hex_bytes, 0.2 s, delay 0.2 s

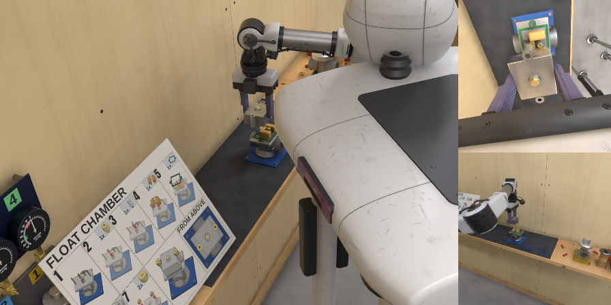R -7 843 1364, 0 100 -1, 92 0 -40, 57. Base. Camera 1004, -6 58 81, 100 10 0

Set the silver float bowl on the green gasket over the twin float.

82B80B82D7FF7FC80D90C800800800
